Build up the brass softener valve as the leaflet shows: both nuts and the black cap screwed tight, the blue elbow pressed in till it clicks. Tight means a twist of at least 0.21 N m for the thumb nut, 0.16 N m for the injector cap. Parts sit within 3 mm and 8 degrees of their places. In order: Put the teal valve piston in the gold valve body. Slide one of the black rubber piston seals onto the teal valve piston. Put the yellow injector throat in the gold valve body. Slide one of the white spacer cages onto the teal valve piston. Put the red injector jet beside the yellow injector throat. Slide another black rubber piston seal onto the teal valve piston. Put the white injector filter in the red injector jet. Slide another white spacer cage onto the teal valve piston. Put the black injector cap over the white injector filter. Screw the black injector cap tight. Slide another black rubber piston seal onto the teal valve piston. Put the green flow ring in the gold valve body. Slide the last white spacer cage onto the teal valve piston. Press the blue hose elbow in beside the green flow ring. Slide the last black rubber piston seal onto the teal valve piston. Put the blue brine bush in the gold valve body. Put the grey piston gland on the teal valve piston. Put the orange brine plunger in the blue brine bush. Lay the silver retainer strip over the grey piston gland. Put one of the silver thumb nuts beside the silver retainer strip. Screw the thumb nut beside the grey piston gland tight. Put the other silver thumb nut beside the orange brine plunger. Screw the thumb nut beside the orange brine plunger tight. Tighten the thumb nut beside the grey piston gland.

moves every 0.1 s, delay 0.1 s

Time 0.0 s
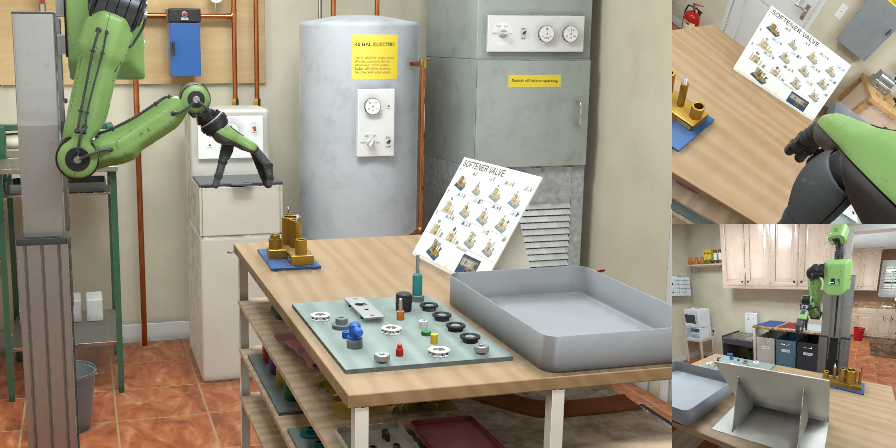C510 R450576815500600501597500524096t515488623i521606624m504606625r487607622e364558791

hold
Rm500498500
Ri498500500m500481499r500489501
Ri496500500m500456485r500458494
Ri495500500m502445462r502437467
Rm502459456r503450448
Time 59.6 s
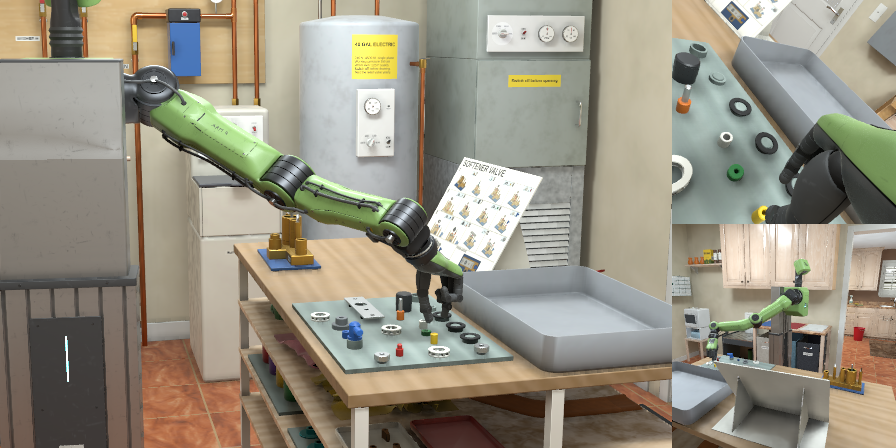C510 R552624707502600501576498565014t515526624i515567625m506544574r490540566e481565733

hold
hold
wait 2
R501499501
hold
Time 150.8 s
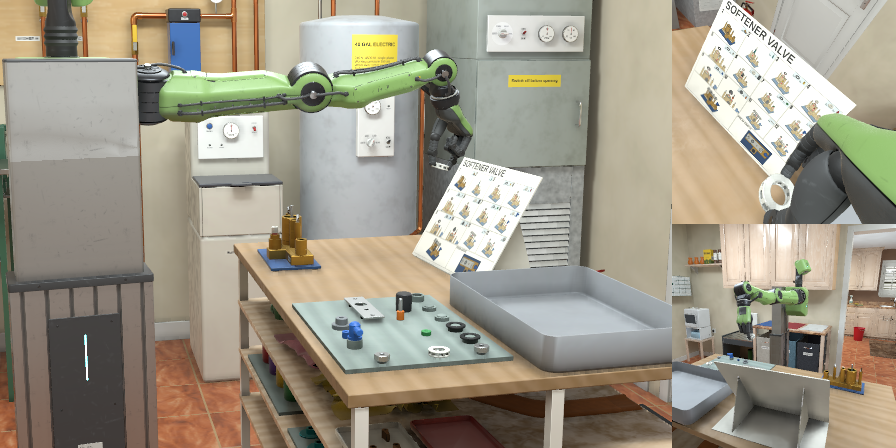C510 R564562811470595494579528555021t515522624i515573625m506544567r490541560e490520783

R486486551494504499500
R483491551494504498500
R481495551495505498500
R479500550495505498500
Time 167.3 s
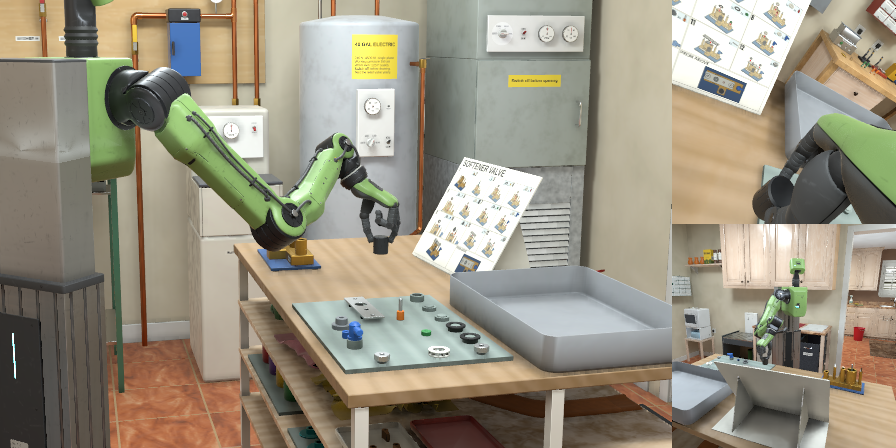C510 R529605805500600500600500494017t515525624i515569626m506544566r490542559e475586744

B500500575
R499499500 B500500578
B500500579
B500500577
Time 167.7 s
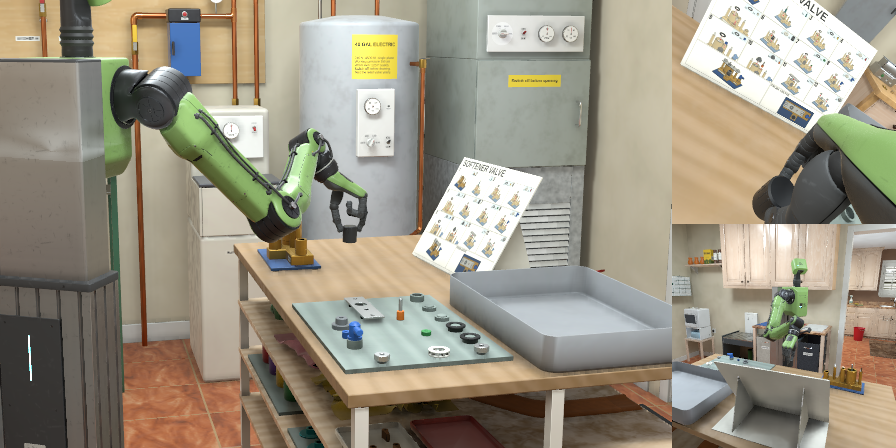C510 R507605841500600500598500519017t515525624i515569626m506544566r490542559e470586772

B500500574
B500500568
R500500500 B500500561
B500500552
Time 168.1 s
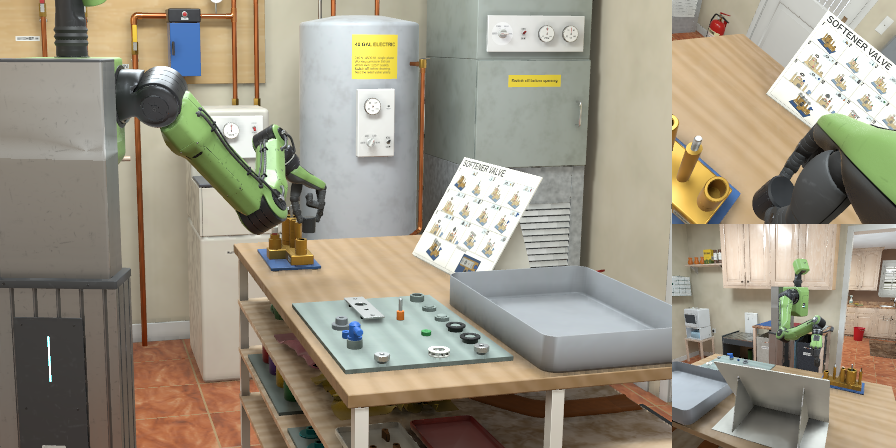C510 R485605865500600500593500538017t515525624i515569626m506544566r490542559e463586787

B500500542
B500500530
R501500499 B500500518
hold
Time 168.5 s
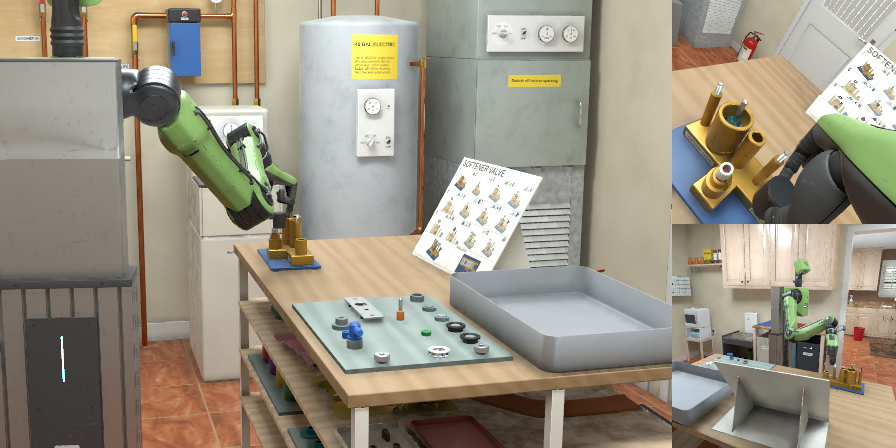C510 R467605879500600500587500550017t515525624i515569626m506544566r490542559e455586799

hold
hold
hold
hold
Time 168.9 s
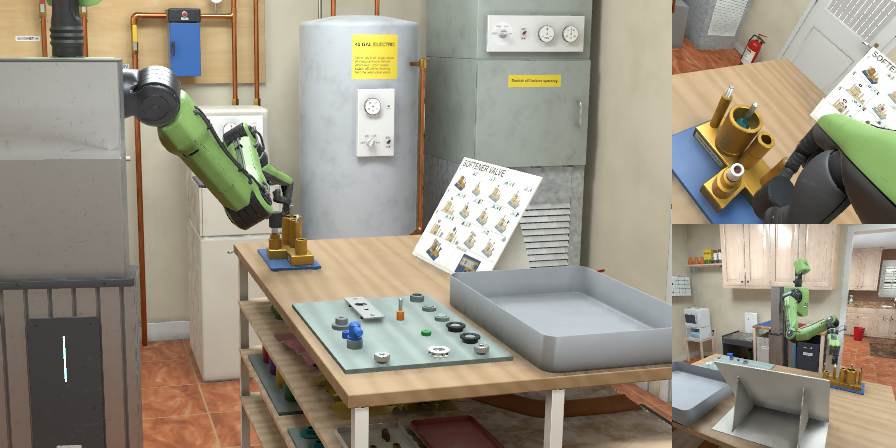C510 R466605879500600500586500550017t515525624i515569626m506544566r490542559e455586799

R499499508500497500500
R498499516500494500500
R497499522500492500500
R496500525500491500500
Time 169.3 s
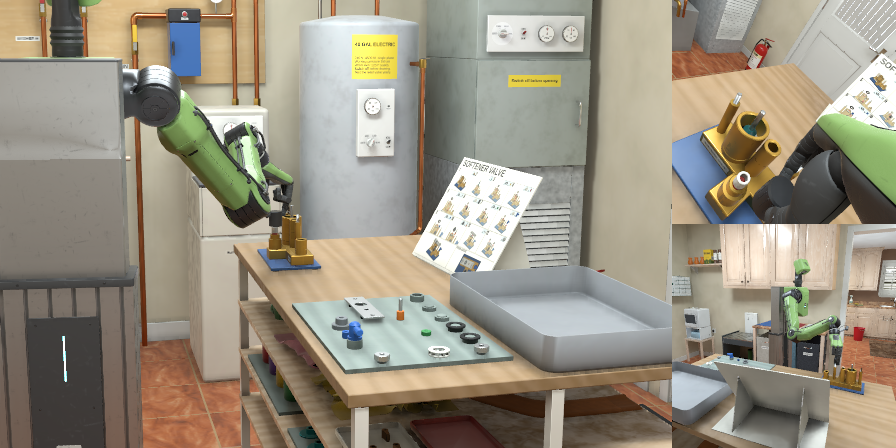C510 R466605884500600500583500555017t515525624i515569626m506544566r490542559e454586801

R497502522500492500500
R498503516500494500500
R499502509500496500500
hold
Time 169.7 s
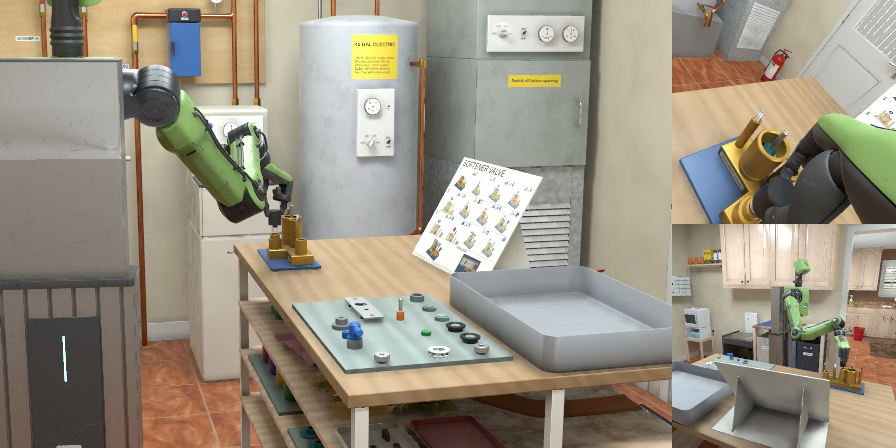C510 R465606892500600499577501564017t515525624i515569626m506544566r490542559e451584807

hold
R500500499501500500500
hold
hold
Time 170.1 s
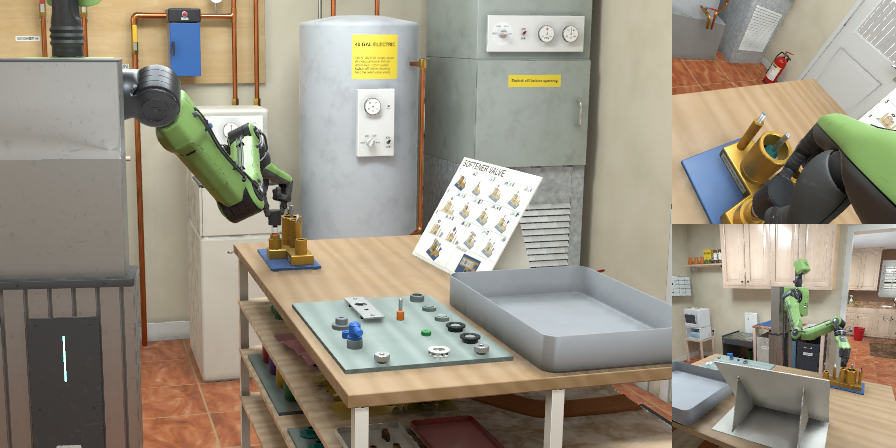C510 R465606892500600500577500564017t515525624i515569626m506544566r490542559e450584807

R500506500
R500512500501500500500
R500512499
R500508500
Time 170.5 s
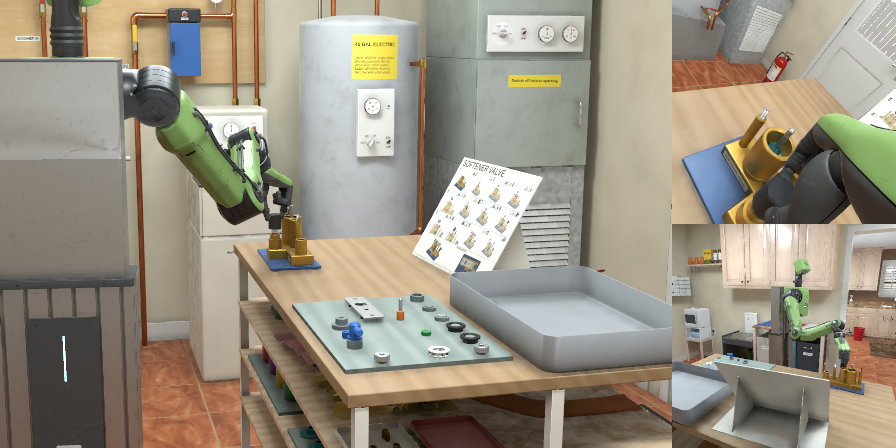C510 R465609892500600501576499565017t515525624i515569626m506544566r490542559e450585805

R499507500500499500500
R499508500
R500508500500499500500
R500506500
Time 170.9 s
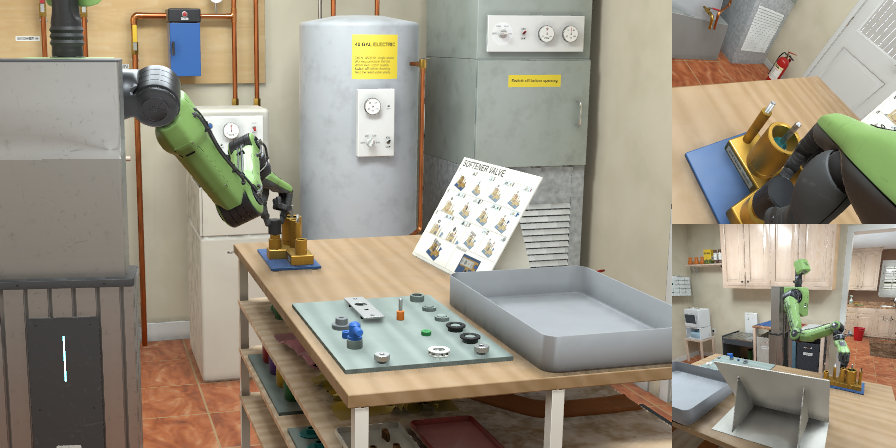C510 R465612892500600501576500565017t515525624i515569626m506544566r490542559e450586805

R500504500
hold
hold
R500500500t501505499i500495499
Rt500502500i500498500
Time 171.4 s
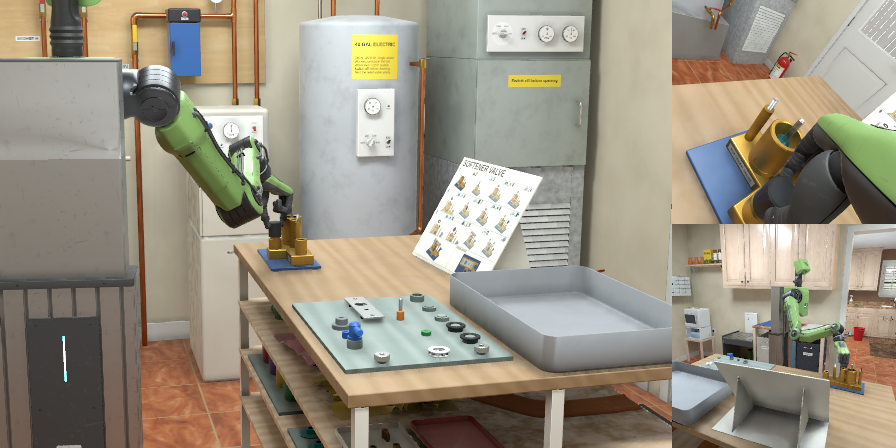C510 R465614892500600501575500566019t515523625i515570626m506544566r490542559e450587804

Rt500499500i500501500
Rt500498500i500502500
Rt500497500i500503500
hold
Rt500499500m500500502r500499501
Rm500500505r500499504
R499500501m500500506r500499505
R496500505501499501500m500500505r500499505
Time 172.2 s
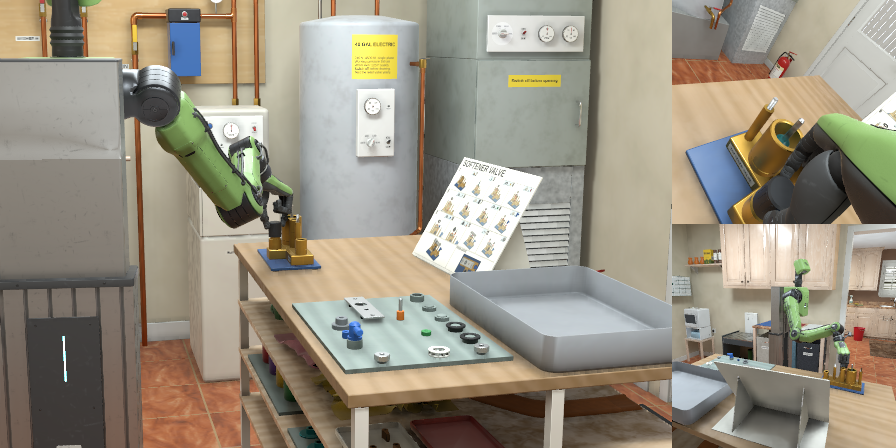C510 R465614892500600501575500566022t515521625i515573626m506544570r490541561e450587804

R491500509502499502500m500500502
R486500504503500503500m500500502
R485500496r500500501
R497500489499500499500
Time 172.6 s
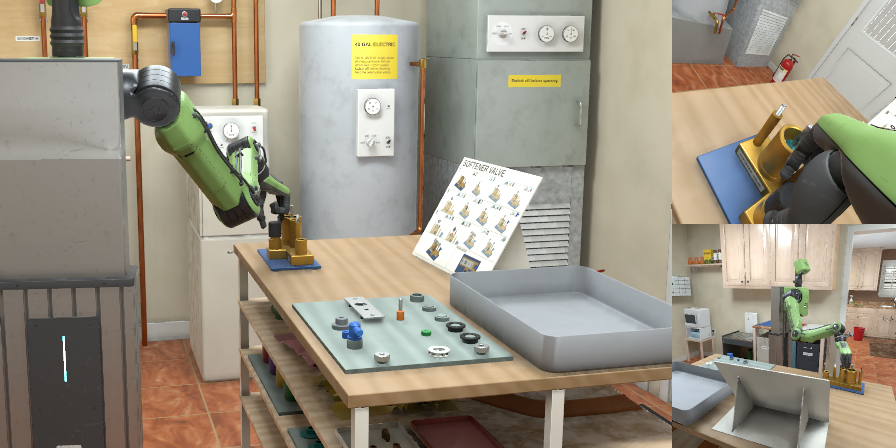C510 R461614894497600504575500566022t515521625i515573626m506543573r490540565e448588804

R510499487496500497500
R515500483494500495500i499497499
R514500482495500496500i499493499
R512500496i499490499
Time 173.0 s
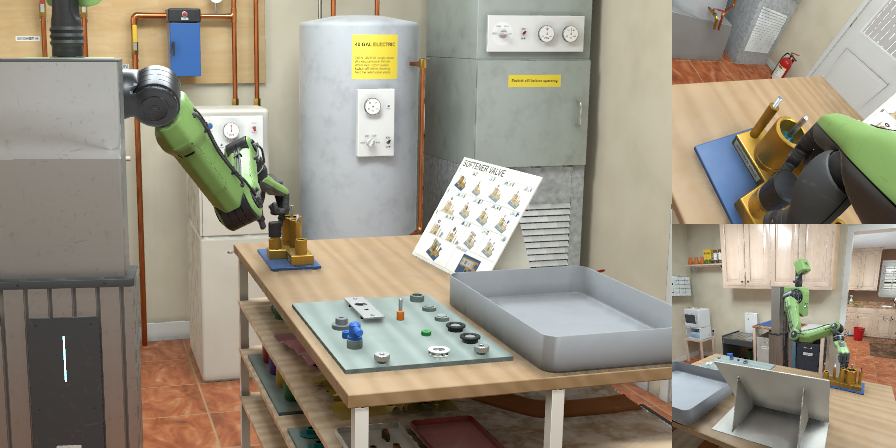C510 R464614889501600499575500567025t515521625i515579626m506543574r490540566e451588801

R510499514500500500500i500491499
R505500520501500501500i500498500
R500501516502500502500i500501500
R492500513504500503500i500504501
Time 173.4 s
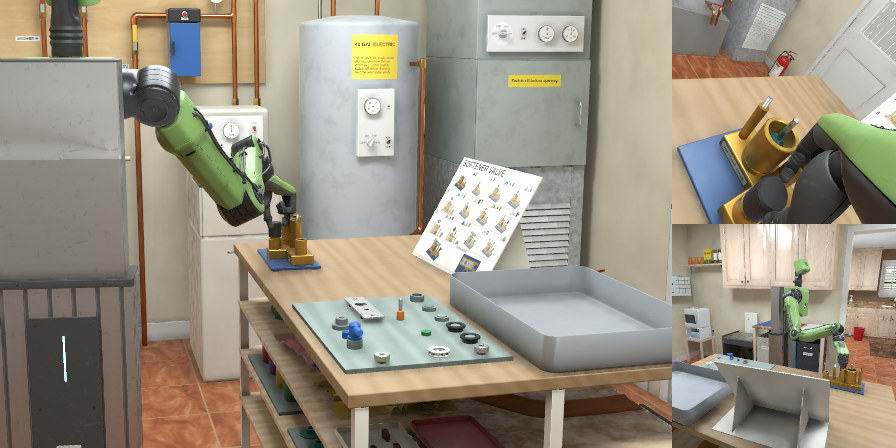C510 R467614893501600498575500566024t511517625i515569625m506543574r490540566e450585806

R485500511505500504500t505507500i500502500
R481501502504500503500t505508499
R483501490502500502500
R496500484499500499500t500500499
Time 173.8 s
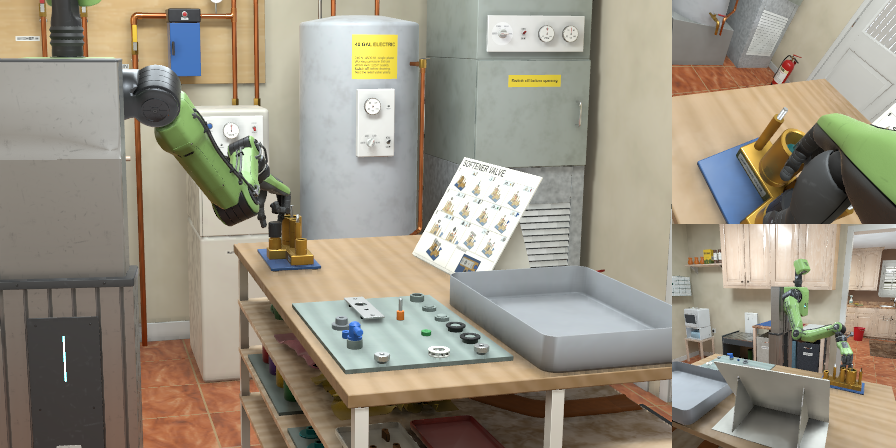C510 R461614896496600504575500566020t516523624i515572625m506544574r490540566e447588805

R510499484496500496500t499498500
R516501482494501495500
R515501481495501496500
R512500496i499491499
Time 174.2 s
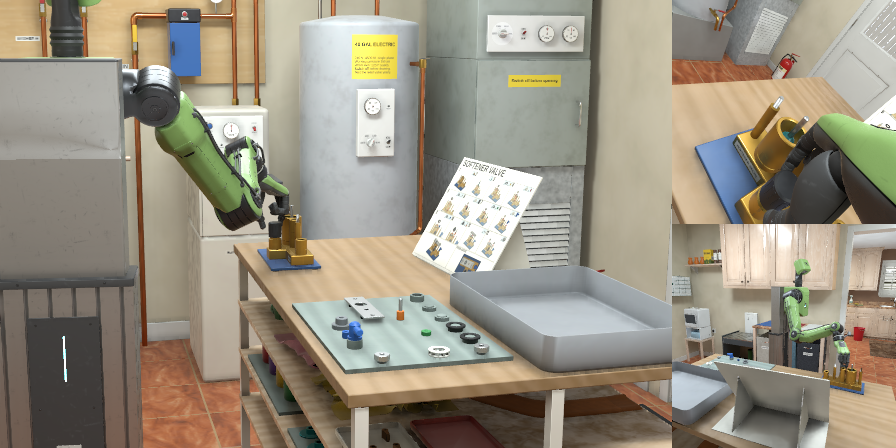C510 R464614889501600499575500566025t515521624i515579626m506544574r490540566e451588801

R509499514500500500500i500492499
R505499521501500501500i500498500
R500501516502500502500i500502500
R492500513504500503500
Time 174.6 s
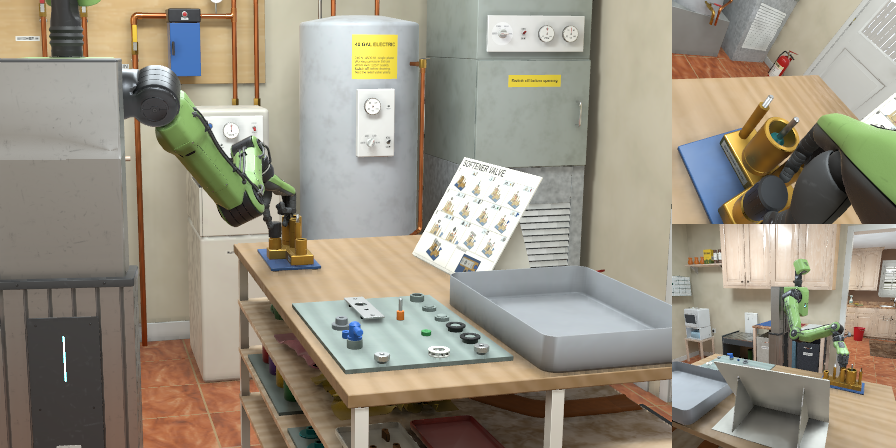C510 R467614893501600499575500566025t512517624i515570625m506543574r490540566e450585806

R486500511505500504500t504507500i500502500
R482501502504500503500t505508500
R482502490502500502500i500503501
R495500484499500499500t500501500i500501500
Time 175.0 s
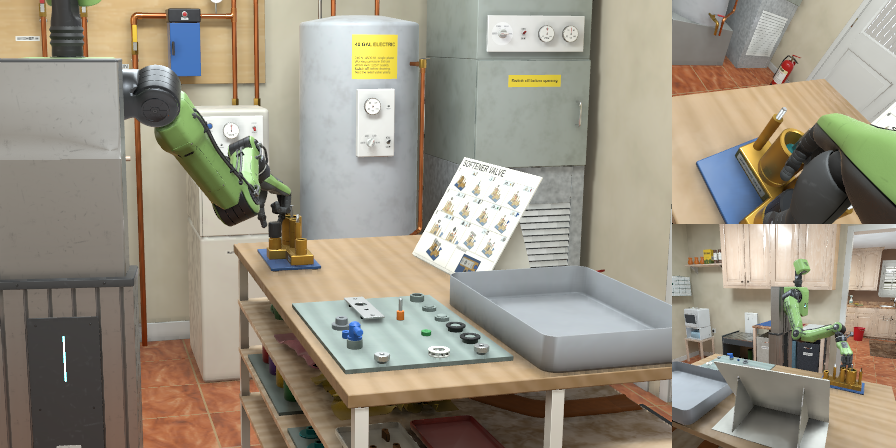C510 R461614895496600504575500566021t516522624i515572625m506544574r490540566e447588804

R510499484496500497500t499499500
R516500483494500495500
R514500482494501496500i498493499
R512499496497501498500i499491499
